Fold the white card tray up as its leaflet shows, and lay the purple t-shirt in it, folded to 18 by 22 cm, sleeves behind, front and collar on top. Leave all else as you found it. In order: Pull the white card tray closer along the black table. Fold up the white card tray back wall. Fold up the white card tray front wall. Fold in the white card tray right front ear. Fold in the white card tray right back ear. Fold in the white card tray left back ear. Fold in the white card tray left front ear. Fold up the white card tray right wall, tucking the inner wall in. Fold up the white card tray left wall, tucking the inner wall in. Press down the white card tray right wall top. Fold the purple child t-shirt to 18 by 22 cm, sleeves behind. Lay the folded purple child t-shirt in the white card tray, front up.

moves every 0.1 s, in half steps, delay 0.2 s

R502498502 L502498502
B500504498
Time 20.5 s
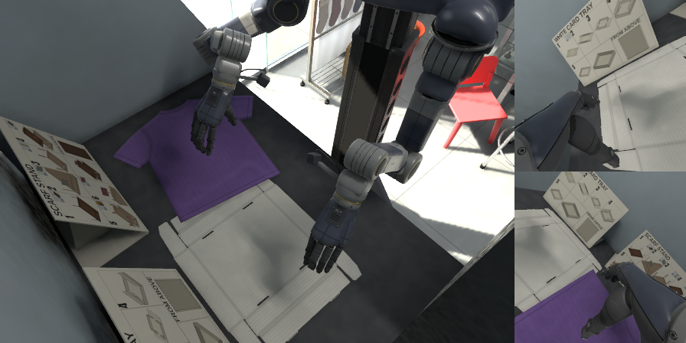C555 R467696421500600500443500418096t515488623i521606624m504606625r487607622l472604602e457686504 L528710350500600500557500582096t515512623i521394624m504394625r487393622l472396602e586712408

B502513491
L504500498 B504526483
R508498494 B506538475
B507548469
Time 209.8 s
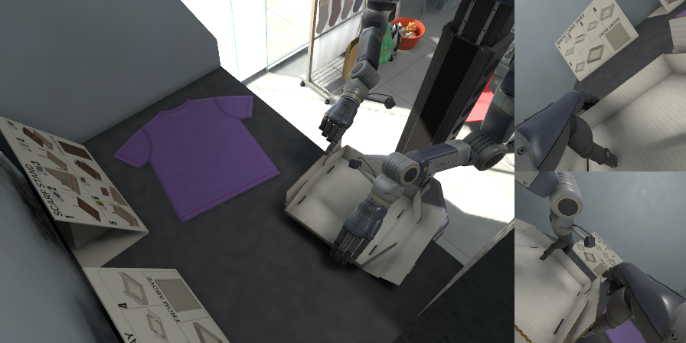C555 R543719427461579452467440428068t517490623i515604624m506543574r490540566l479539560e589703546 L549739363483597481565525572096t512511621i521394624m504394625r488393622l472396603e645716419

R492490496498504488500t501502500
R492494496498502490500t500502500
R496498496498500492500t503501501 Lt504497501
Lt506497501
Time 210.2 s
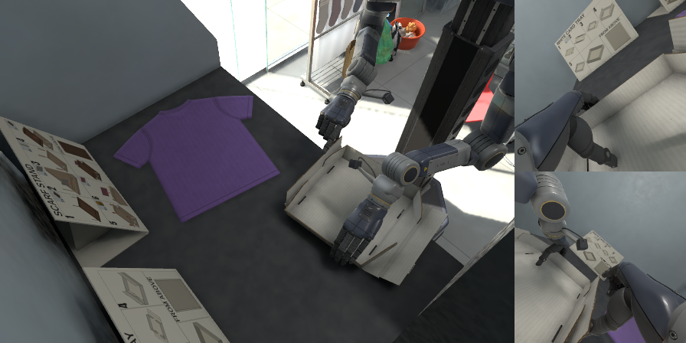C555 R541716426467581451460441430068t516490622i515604624m506543574r490540566l479539560e586704544 L549739363483597481565525572096t513511621i521394624m504394625r488393622l472396603e645716419

R500500498500502498500t504502501
Rt499503500
hold
hold
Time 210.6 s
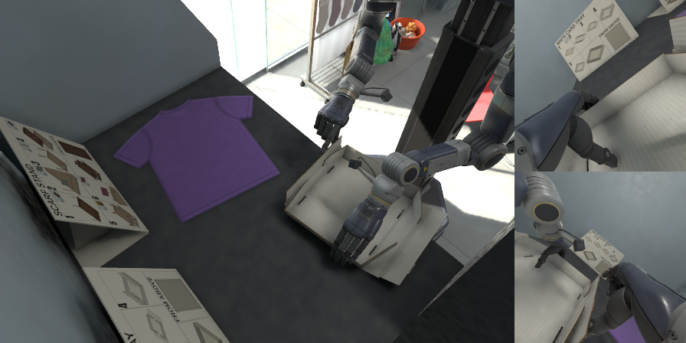C555 R541716426470582450458442430069t516490623i515604624m506543574r490540566l479539560e585705544 L549739363483597481565525572096t512511621i521394624m504394625r488393622l472396603e645716419

R500500498500500500500t506502501
hold
hold
Rt503502501
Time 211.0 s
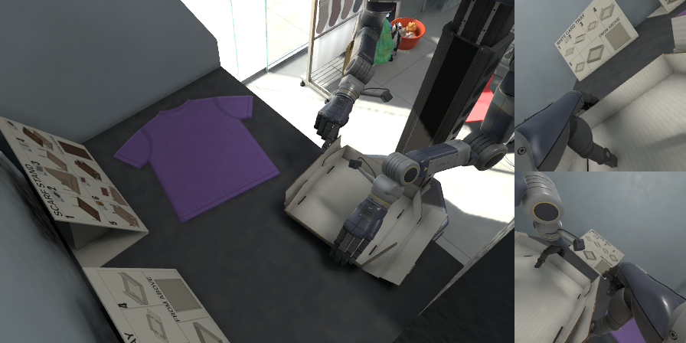C555 R541716426470582451458442430068t513490622i515604624m506543574r490540566l479539560e585705544 L549739363483597481565525572096t512511621i521394624m504394625r488393622l472396603e645716419

hold
Rt501502500
Rt504501500
Rt503501500
Rt502501500
Rt499502500
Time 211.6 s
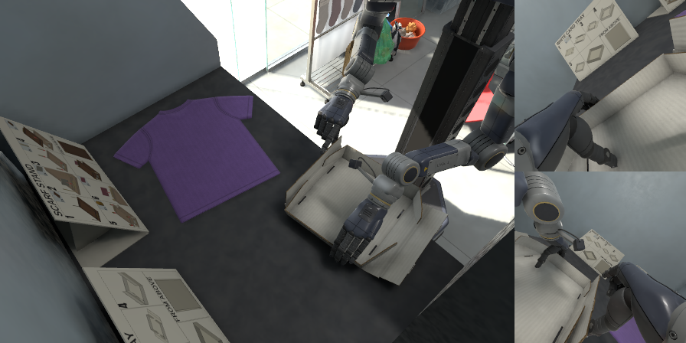C555 R541716426470582451458442430068t515490622i515604624m506543574r490540566l479539560e585705544 L549739363483597481565525572096t512511621i521394624m504394625r488393622l472396603e645716419

Rt502502501
Rt505501501
Rt505501501
Rt503502500
Rt499502500
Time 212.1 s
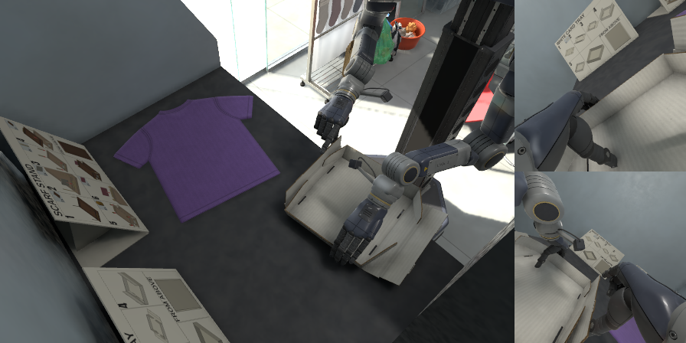C555 R541716426470582451458442430068t514490622i515604624m506543574r490540566l479539560e585705544 L549739363483597481565525572096t512511621i521394624m504394625r488393622l472396603e645716419

Rt503501500
Rt500502501
Rt505501501
Rt501502500
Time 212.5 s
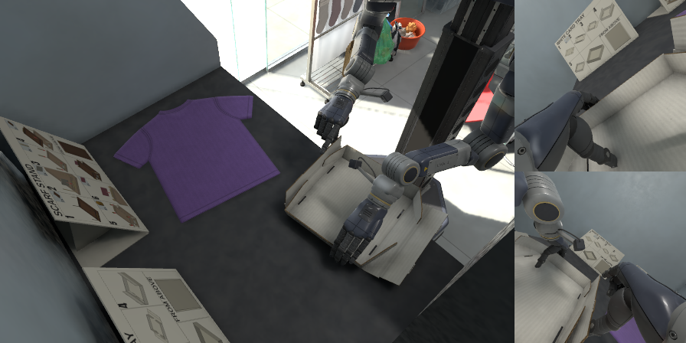C555 R541716426470582451458442430068t514490622i515604624m506543574r490540566l479539560e585705544 L549739363483597481565525572096t512511621i521394624m504394625r488393622l472396603e645716419

Rt501502500
Rt505501500
Rt505501501
Rt503502501
Rt504501501
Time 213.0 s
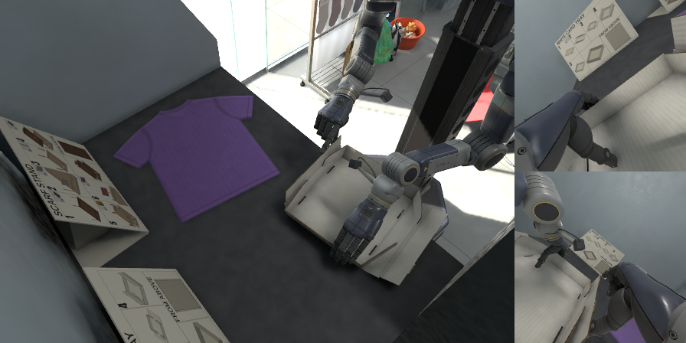C555 R541716426470582451458442430068t513490622i515604624m506543574r490540566l479539560e585705544 L549739363483597481565525572096t512511621i521394624m504394625r488393622l472396603e645716419

hold
Rt503501500
Rt500502500
Rt504501500
Rt503501500
Rt504501500
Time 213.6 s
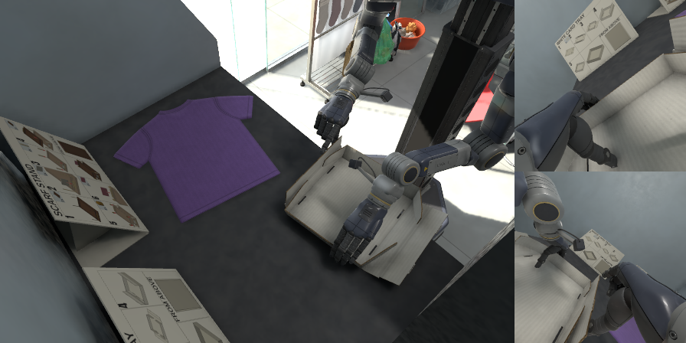C555 R541716426470582451458442430068t515490622i515604624m506543574r490540566l479539560e585705544 L549739363483597481565525572096t512511621i521394624m504394625r488393622l472396603e645716419

hold
Rt503502501
Rt501502501
Rt499502500
Rt503501500 Li500503501m500501500r500501500l500501500
Rt503501500 Li500508502m500515501r499509501l500512506
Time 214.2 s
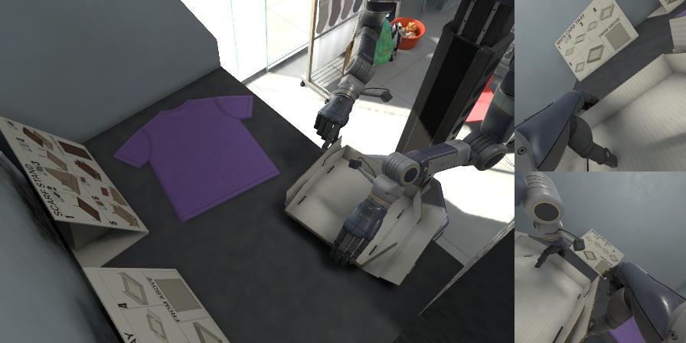C555 R541716426470582451458442430068t515491622i515604624m506543574r490540566l479539560e585705544 L549739363483597481565525572096t512511621i521394624m504394625r488393622l472396603e645716419

Rt505501501 Li500509502m500516501r499513502l500512506
Li500508501m500516500r500512502
Rt500502501 Li500509501m500510499r500509500l501507502
Rt504502500 Li500510501r500506499l501510503
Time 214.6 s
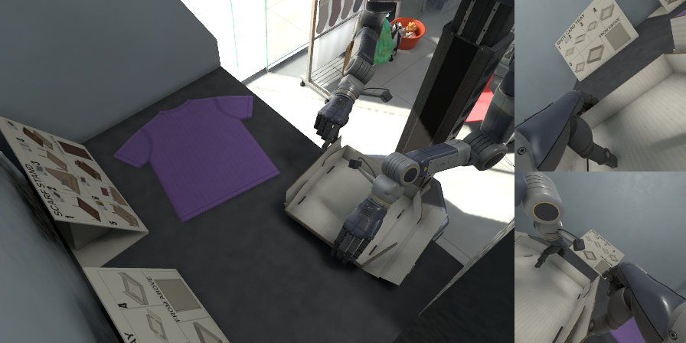C555 R541716426470582451458442430068t515490622i515604624m506543574r490540566l479539560e585705544 L549739363483597481565526572092t512512621i521402626m504408626r487404623l472406608e645716419

Rt504501500 Li500511501r500505499l501510503
Li500509500m499503500r500505499
Rt502501500
Rt499502500 Lm500501500l501503501
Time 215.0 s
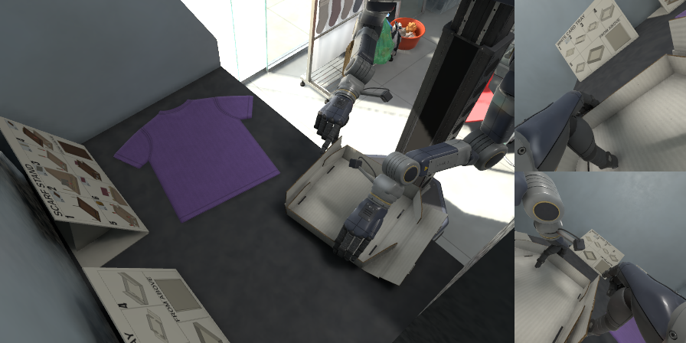C555 R541716426470582451458442430068t516491622i515604624m506543574r490540566l479539560e585705544 L549738363483597480565526571083t513512621i521413627m504416625r487413623l473412609e645716419

Rt504501501
Rt504501501
Rt503501500
Rt499502500
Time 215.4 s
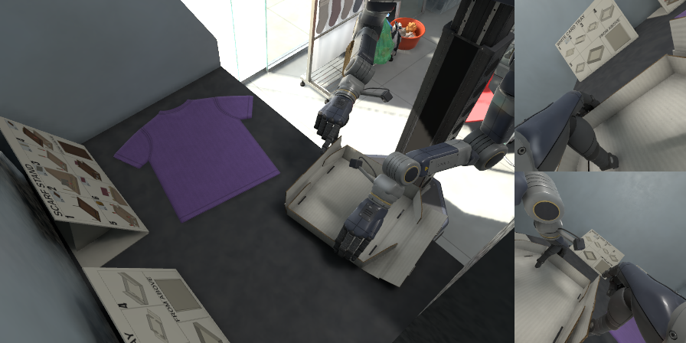C555 R541716426470582451458442430068t515491623i515604624m506543574r490540566l479539560e585705544 L549738363483597481565525571082t514513621i521415626m504416625r487415622l473412610e645716419

Rt503501500
Rt503501500
Rt505501501
hold
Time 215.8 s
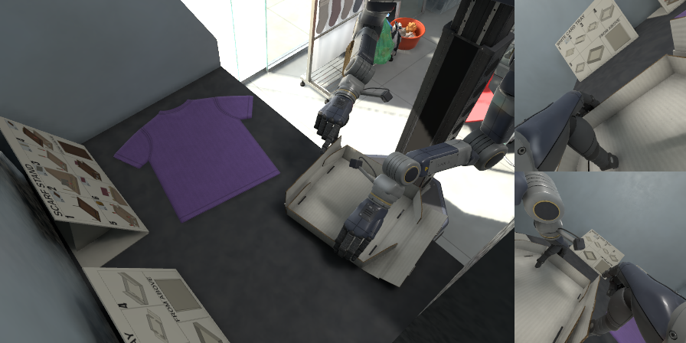C555 R541716426470582451458442430068t514491622i515604624m506543574r490540566l479539560e585705544 L549738363483597481565525571082t514513621i521415626m504416625r487415622l473412610e645716419

Rt502501501
Rt503501500
hold
Rt499502500
Rt503501500
Rt500501500
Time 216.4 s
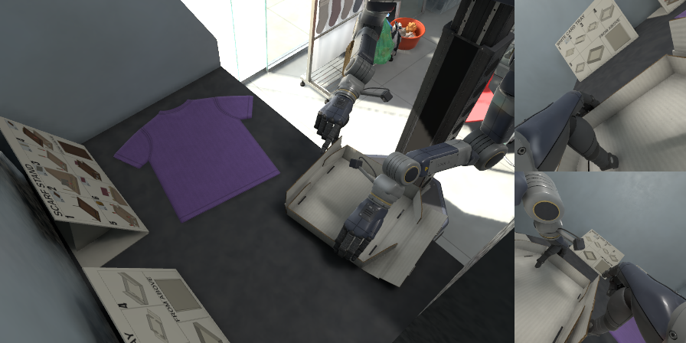C555 R541716426470582451458442430068t515491623i515604624m506543574r490540566l479539560e585705544 L549738363483597481565525571082t514513621i521415626m504416625r487415622l473412610e645716419

Rt505501500
Rt503501501
Rt500502500
Rt503501500
Rt503501500
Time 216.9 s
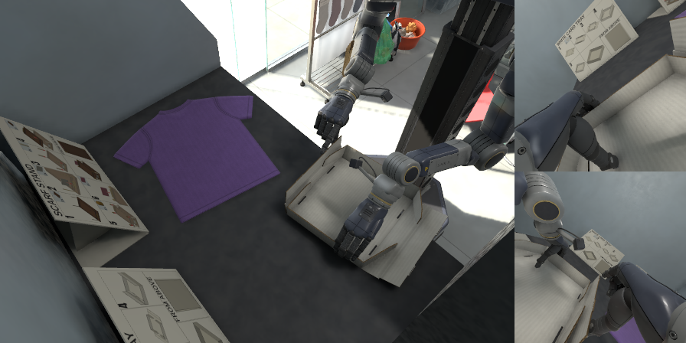C555 R541716426470582451458442430068t515491622i515604624m506543574r490540566l479539560e585705544 L549738363483597481565525571082t514513621i521415626m504416625r487415622l473412610e645716419

Rt505501501
hold
Rt500502500
Rt504501500
Rt502501500
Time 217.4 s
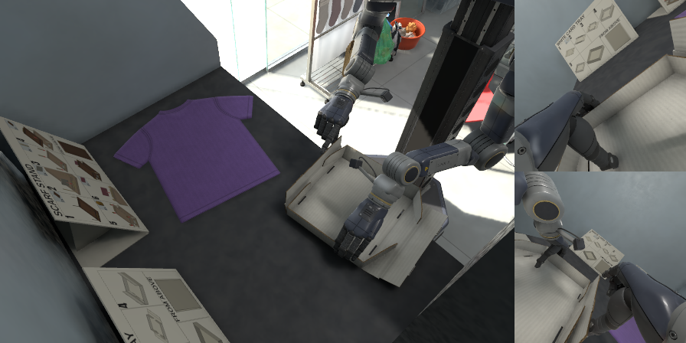C555 R541716426470582450458442430068t515491623i515604624m506543574r490540566l479539560e585705544 L549738363483597481565525571082t514513621i521415626m504416625r487415622l473412610e645716419

Rt505501501
Rt504501501
Rt500502500
Rt503501500
Rt503501500
hold
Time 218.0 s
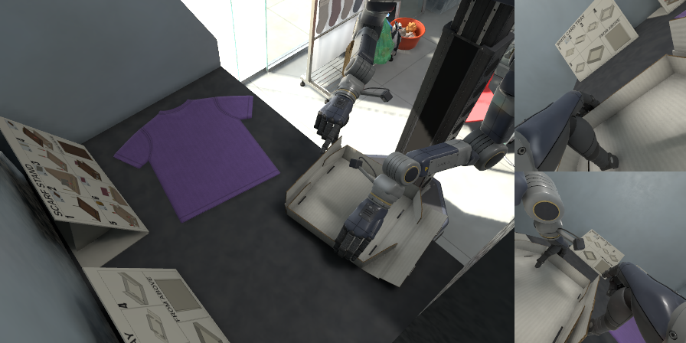C555 R541716426470582451458442430067t514491622i515604624m506543574r490540566l479539560e585705544 L549738363483597481565525571082t514513621i521415626m504416625r487415622l473412610e645716419

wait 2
Rt502501500
Rt499501500
Rt504501501
Rt504501501
Rt503501500
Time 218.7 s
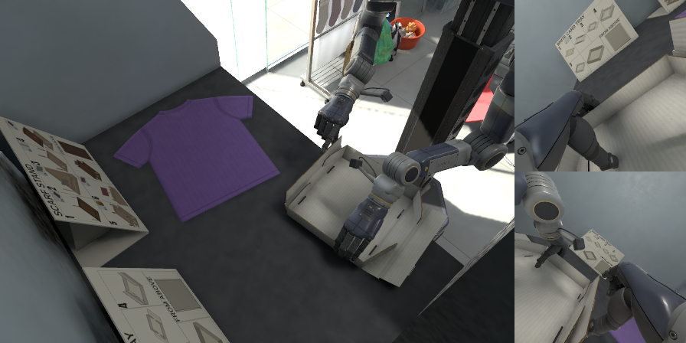C555 R541716426470582450458442430068t514491622i515604624m506543574r490540566l479539560e585705544 L549738363483597481565525571082t514513621i521415626m504416625r487415622l473412610e645716419

Rt499502500
Rt504501500
Rt501501500
Rt505501501
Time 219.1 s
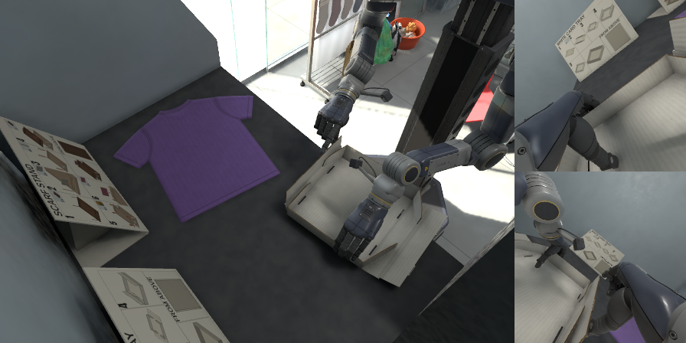C555 R541716426470582451458442430067t514491622i515604624m506543574r490540566l479539560e585705544 L549738363483597481565525571082t514513621i521415626m504416625r487415622l473412610e645716419

Rt504501500
hold
Rt502501500
Rt499501500
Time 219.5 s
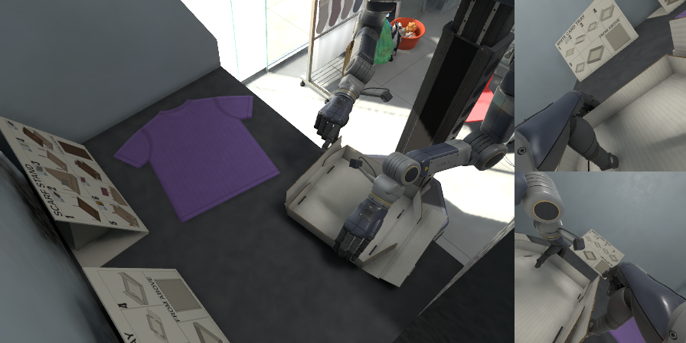C555 R541716426470582451458442430068t515491622i515604624m506543574r490540566l479539560e585705544 L549738363483597481565525571082t514513621i521415626m504416625r487415622l473412610e645716419

Rt504501501
Rt503501501
Rt505501501
hold
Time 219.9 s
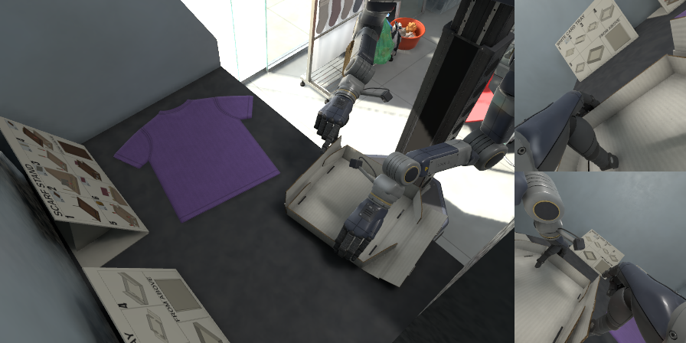C555 R541716426470582450458442430068t514491622i515604624m506543574r490540566l479539560e585705544 L549738363483597481565525571082t514513621i521415626m504416625r487415622l473412610e645716419

Rt500501500
Rt503501500
Rt503501500
Rt500501500
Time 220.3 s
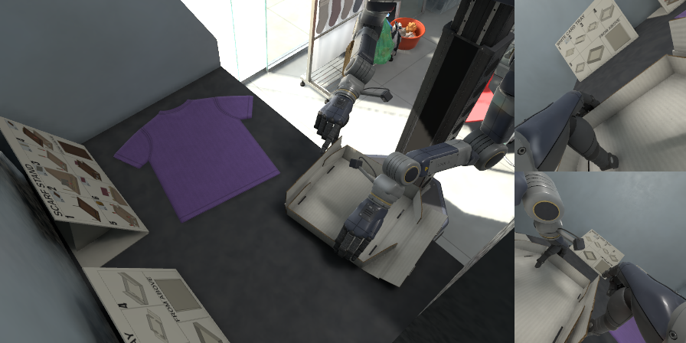C555 R541716426470582451458442430068t514491623i515604624m506543574r490540566l479539560e585705544 L549738363483597481565525571082t514513621i521415626m504416625r487415622l473412610e645716419

Rt504501500
Rt503501500
Rt505501500
Rt503501501
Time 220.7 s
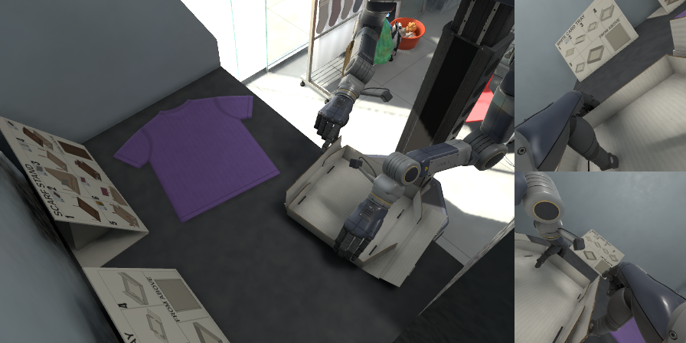C555 R541716426470582451458442430068t515491622i515604624m506543574r490540566l479539560e585705544 L549738363483597481565525571082t514513621i521415626m504416625r487415622l473412610e645716419

Rt499501500
Rt503501500
hold
Rt500501500
Rt503501501
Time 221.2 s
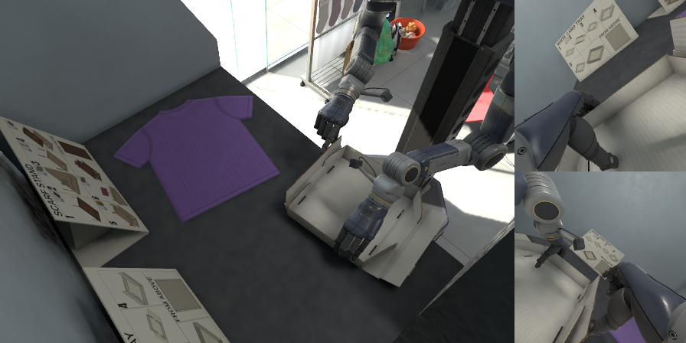C555 R541716426470582451458442430068t514491622i515604624m506543574r490540566l479539560e585705544 L549738363483597481565525571082t514513621i521415626m504416625r487415622l473412610e645716419

Rt505501501
R496500494502504498500t505501501
R490502488504510498500t502501500
R487502484504514498500t498502500
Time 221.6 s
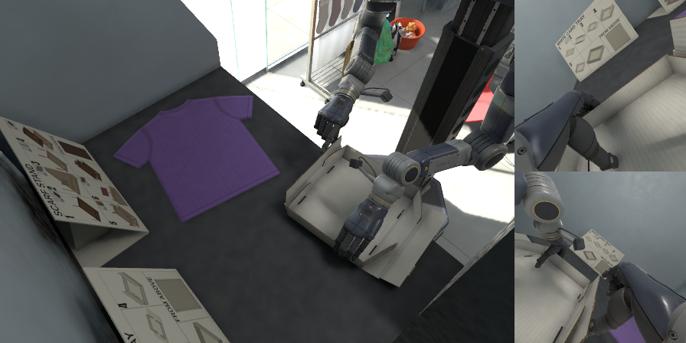C555 R541716426470582450458442430068t515491623i515604624m506543574r490540566l479539560e585705544 L549738363483597481565525571082t514513621i521415626m504416625r487415622l473412610e645716419

R489500482504514498500t503502500
R491500482504514498500t504502500
R493500484504516496500t505502501
R497500484504516496500t502502501
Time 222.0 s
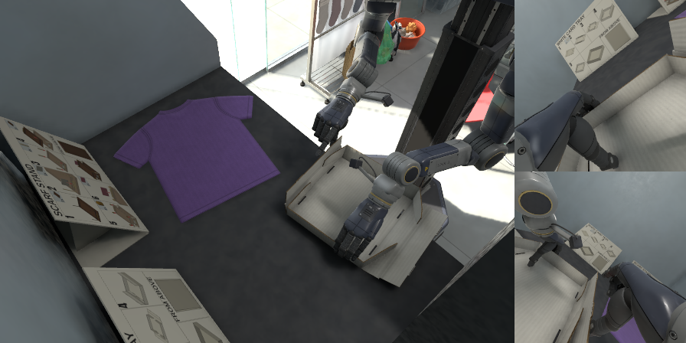C555 R538716423467584456450445433069t514490622i515604624m506543574r490540566l479539560e586709536 L549738363483597481565525571082t514513621i521415626m504416625r487415622l473412610e645716419

R499498482504516496500t504502501
R501500482504514496500t504502501
R503502484502510498500t503503501
R509502486t503503501
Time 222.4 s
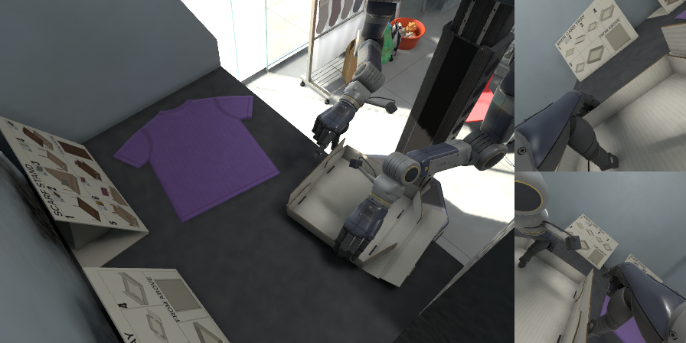C555 R538716421465586462442449437069t514489622i515604624m506543574r490540566l479539560e585712530 L549738363483597481565525571082t514513621i521415626m504416625r487415622l473412610e645716419

R513502485t506503501
R513506483
R513508483
R515512483t509503501
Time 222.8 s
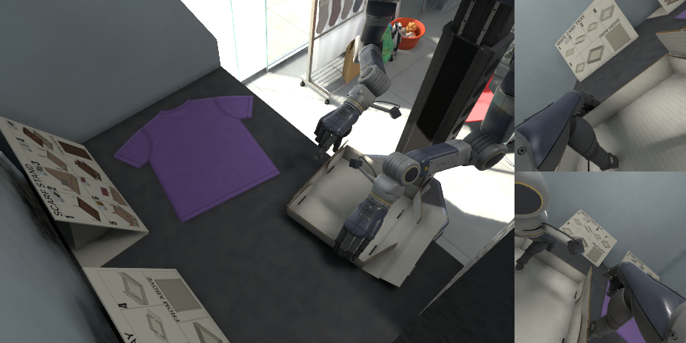C555 R539716419464586465439450439070t510489622i515604624m506543574r490540566l479539560e583713526 L549738363483597481565525571082t514513621i521415626m504416625r487415622l473412610e645716419

R515514483
R513518485
R511520486t511503501
R510522488
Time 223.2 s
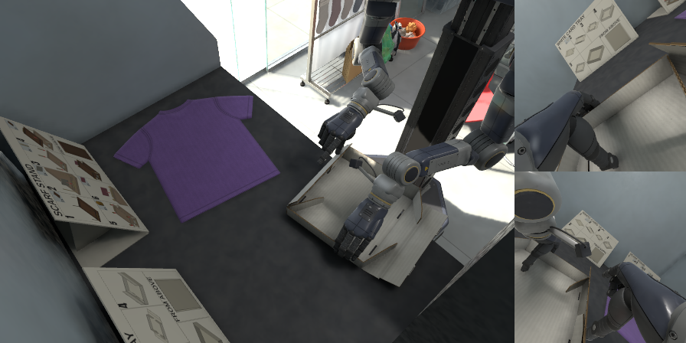C555 R541717416464587465439450438069t507489621i515604624m506543574r490540566l479539560e583713524 L549738363483597481565525571082t514513621i521415626m504416625r487415622l473412610e645716419

R508522490
R506520492
hold
hold
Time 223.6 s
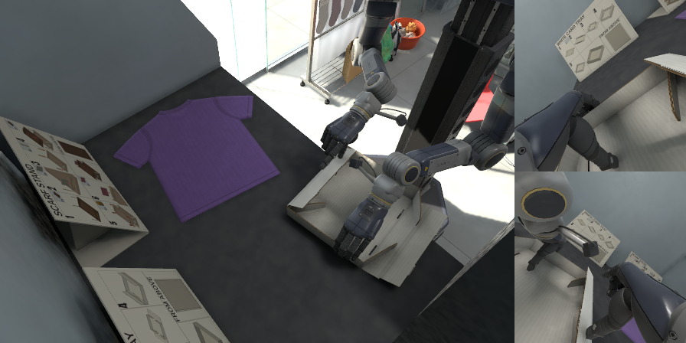C555 R543720415464587465439450438069t508490621i515604624m506543574r490540566l479539560e582714524 L549738363483597481565525571082t514513621i521415626m504416625r487415622l473412610e645716419

R502508494
hold
hold
hold
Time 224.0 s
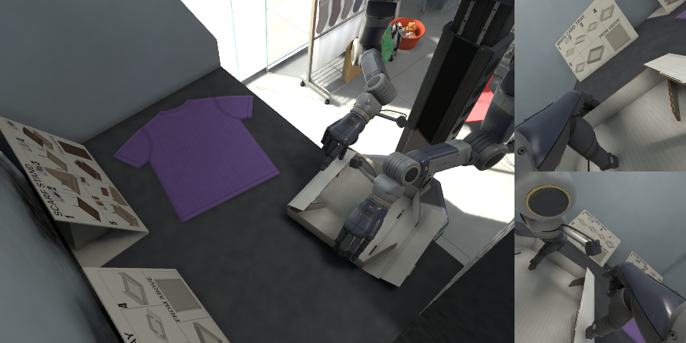C555 R544720415464587465439450438069t508490621i515604624m506543574r490540566l479539560e582714524 L549738363483597481565525571082t514513621i521415626m504416625r487415622l473412610e645716419

Rt509501501
hold
hold
hold
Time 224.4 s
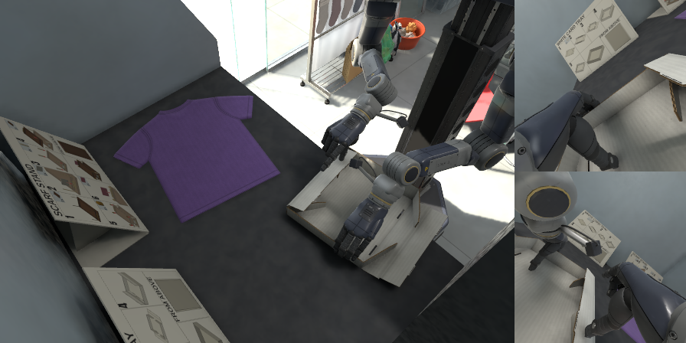C555 R544720414465587465439450438068t511491622i515604624m506543574r490540566l479539560e582714523 L549738363483597481565525571082t514513621i521415626m504416625r487415622l473412610e645716419

hold
hold
Rt504501500
hold
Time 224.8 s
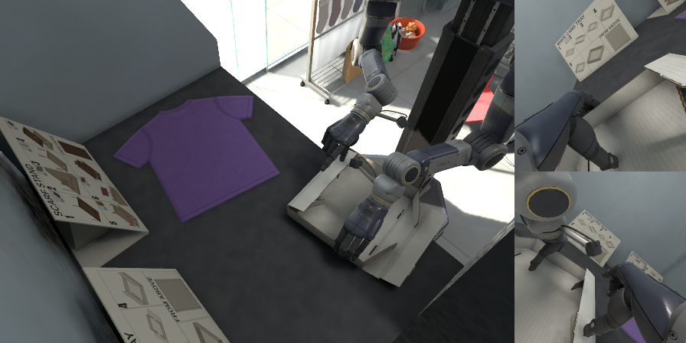C555 R544720414465587465439450439067t513491622i515604624m506543574r490540566l479539560e582714523 L549738363483597481565525571082t514513621i521415626m504416625r487415622l473412610e645716419

Rt505500500
hold
Rt503500500
Rt505500500
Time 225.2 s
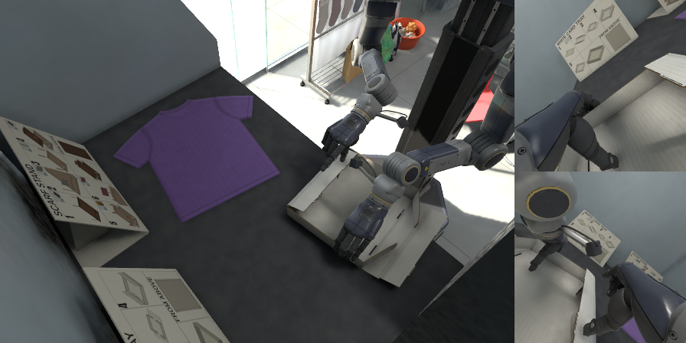C555 R544720414465587465439450439067t514492622i515604624m506543574r490540566l479539560e582714523 L549738363483597481565525571082t514513621i521415626m504416625r487415622l473412610e645716419

Rt503500500
Rt505500500
Rt503500500
Rt504500500
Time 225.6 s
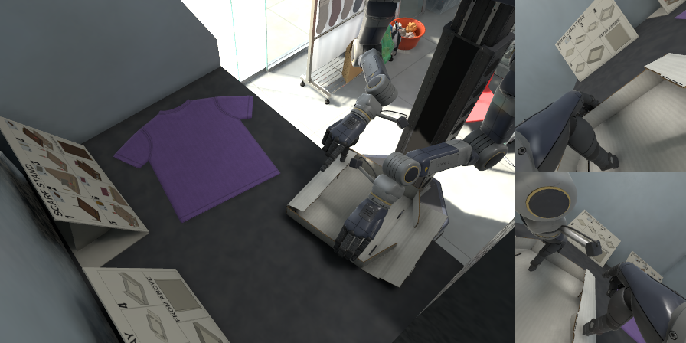C555 R544720414465587465439450439067t514492622i515604624m506543574r490540566l479539560e582714523 L549738363483597481565525571082t514513621i521415626m504416625r487415622l473412610e645716419

hold
Rt500500501
hold
Rt503500500
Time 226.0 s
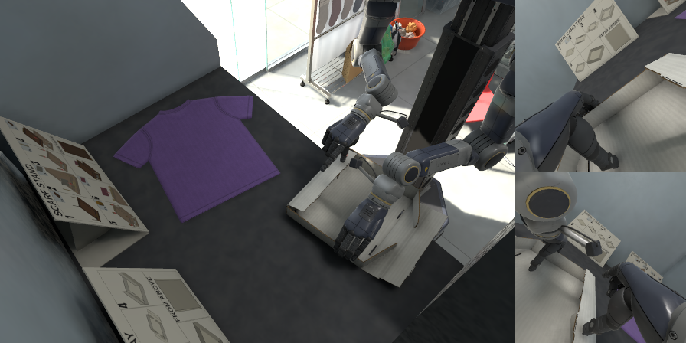C555 R544720414465587464439450439066t515492622i515604624m506543574r490540566l479539560e582714523 L549738363483597481565525571082t514513621i521415626m504416625r487415622l473412610e645716419

Rt505500500
Rt504500500
Rt503500500
Rt504500500
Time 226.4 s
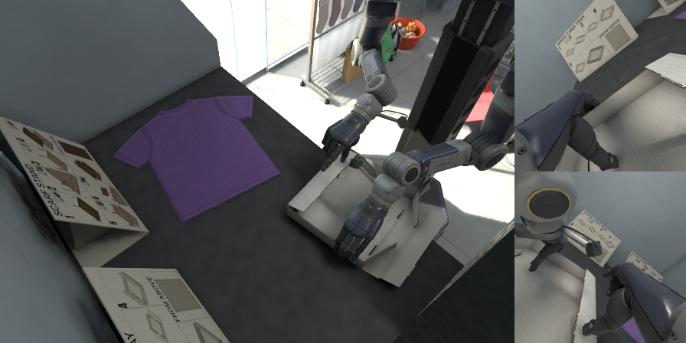C555 R544720414465587465439450439067t515492623i515604624m506543574r490540566l479539560e582714523 L549738363483597481565525571082t514513621i521415626m504416625r487415622l473412610e645716419

hold
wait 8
R498508500
R496508500
R494506502
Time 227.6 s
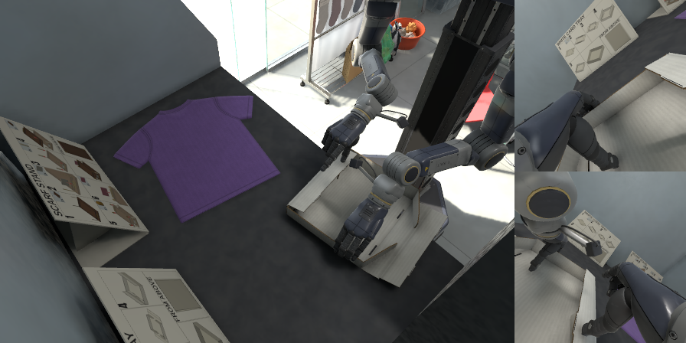C555 R544720414465587465439450439067t516491623i515604624m506543574r490540566l479539560e582714523 L549738363483597481565525571082t514513621i521415626m504416625r487415622l473412610e645716419

R494506502
hold
R496508500
hold
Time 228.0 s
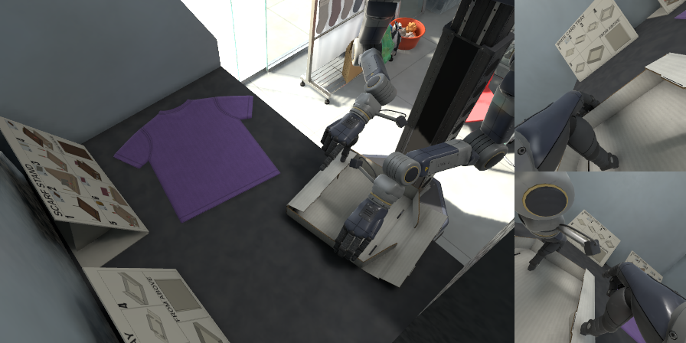C555 R543720415465587464439450439067t518491623i515604624m506543574r490540566l479539560e582713524 L549738363483597481565525571082t514513621i521415626m504416625r487415622l473412610e645716419

Rt501500500
Rt501500500
hold
hold
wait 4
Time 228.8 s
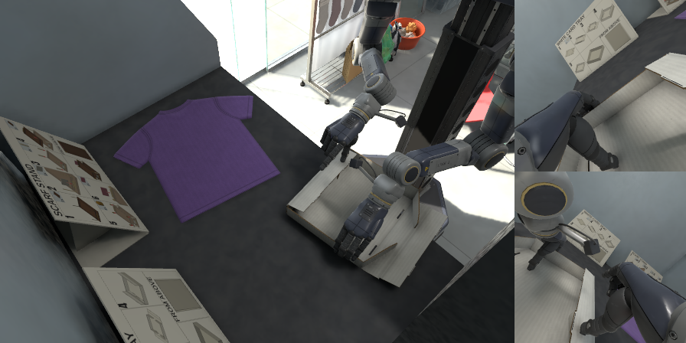C555 R543720415465587464439450439067t519491623i515604624m506543574r490540566l479539560e582713524 L549738363483597481565525571082t514513621i521415626m504416625r487415622l473412610e645716419

hold
hold
hold
hold
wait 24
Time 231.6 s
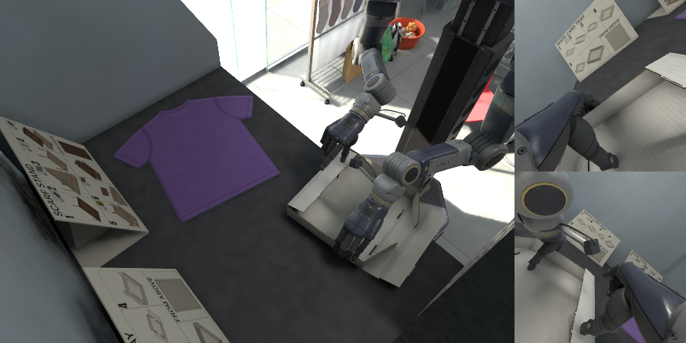C555 R543721415465587464439450439067t519491623i515604624m506543574r490540566l479539560e582713524 L549738363483597481565525571082t514513621i521415626m504416625r487415622l473412610e645716419

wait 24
L502512496t504496501m500499500l499498499
L502498492t502499500i500501500m500499500l500499500
L500482488t499502500i500499500r500499500
L500466488t497504499i500497500m500498500r500498500l500498499
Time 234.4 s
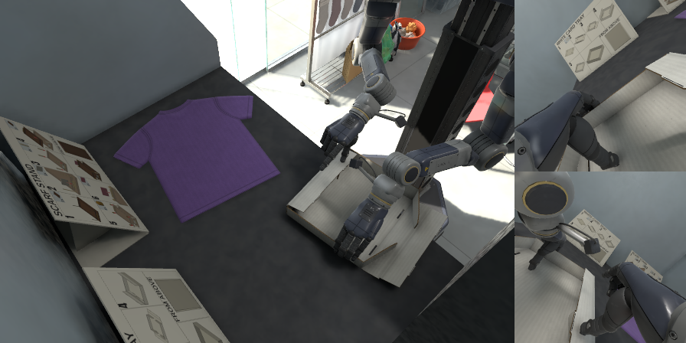C555 R543721415465587465438450439067t519491623i515604624m506543574r490540566l479539560e582713524 L549738363484597481565525572080t516511622i521416626m504416625r487415622l474412610e645716419

L502460494t499505499i500485500m500483500r500486500l499489495
L504462498t500502500i500484499m500481500r500482500l499487494
L504462500t501497502i500488499r500486499l499489495
L504466500t501495503i500495499
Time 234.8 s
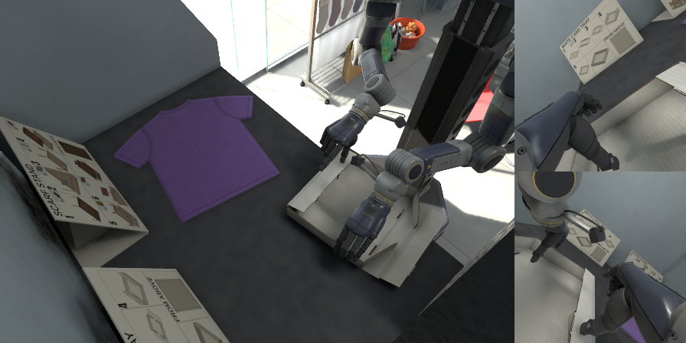C555 R543721415465587465438450439067t519491623i515604624m506543574r490540566l479539560e582713524 L549731361482596480564527572095t514516621i521405627m504405626r487406622l473405607e643716418

L502478502
L502492502t500497501
hold
Ll500501501
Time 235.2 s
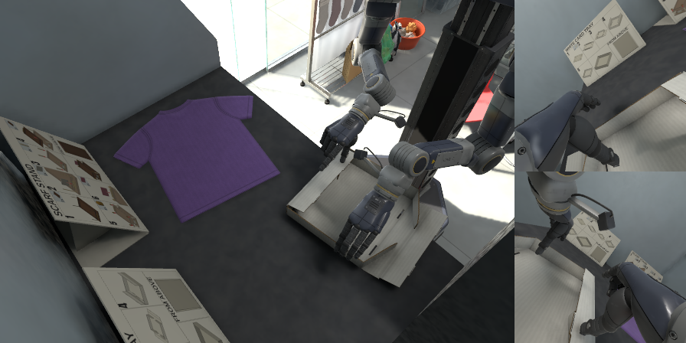C555 R543721415465587465439450439067t519491623i515604624m506543574r490540566l479539560e582713524 L549726361482596480564527572096t515511623i522397625m504396625r487396621l472397603e642716416

hold
Ll499500500
L500502500l500499500
hold
hold
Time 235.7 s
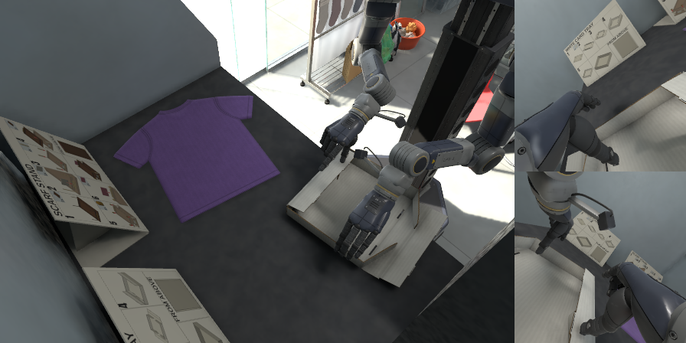C555 R543721415465587465439450439067t519491623i515604624m506543574r490540566l479539560e582713524 L549726361482596480564527572096t515510624i522397625m504396625r487396621l472398604e642716416

hold
hold
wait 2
L498494506502514498500t500489501i499507500m500508500r501509500l500504502
L492488512502528496500t500485501i499511500m500512500r501513500l500507504
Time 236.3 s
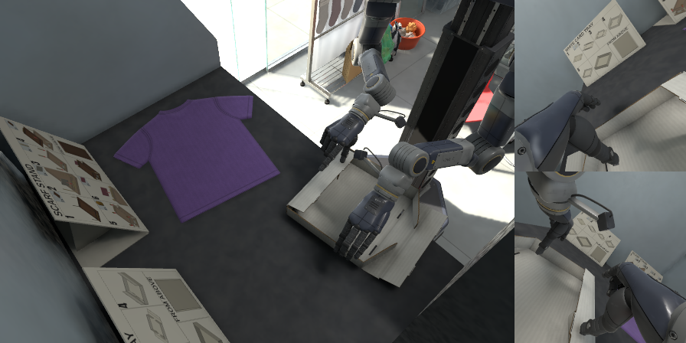C555 R543721415465587465438450439067t519491623i515604624m506543574r490540566l479539560e582713524 L549726360482596480564527572096t515510624i522397625m504396625r487396621l472397603e642716416

L493484514500532498500i500511500m500512500r500513500
L493484514502534498500t500490500i500510500m500512500r500512500l500506503
L492484512502534496500t500489500i500511500m500512500r500512500l500508503
L490486512502532496500t500488500i500510500m500512500r500512500l500510502
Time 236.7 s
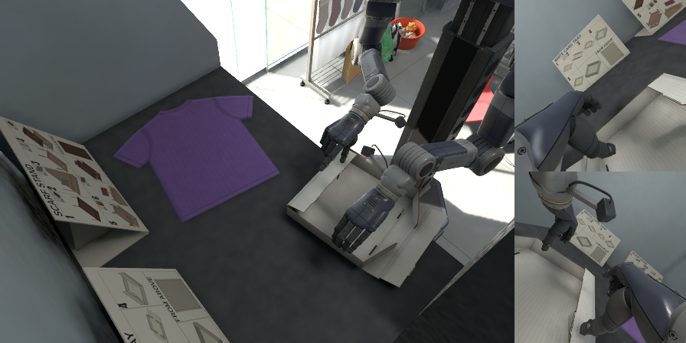C555 R543721415465587465438450439067t519491623i515604624m506543574r490540566l479539560e582713524 L548723363481597484578525558071t515495625i521410626m504409625r488411621l472404606e642715415

L491486514502532496500t500490500i500511500m500512500r500512500l500511501
L493484514502532496500t500491500i500512500m500512500r500511500l500512500
L493486514504532496500t500491500i500506500m500505500r500505500l500512500
L491486514504534496500t500497500i500506500m500505500r500503500l500506500
